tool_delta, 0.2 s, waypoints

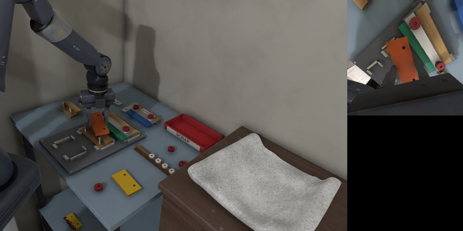R -221 572 823, -3 100 -4, 90 5 44, 48. Camera 652, 6 53 84, 99 -10 0

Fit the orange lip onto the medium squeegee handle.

R486470507502499466490
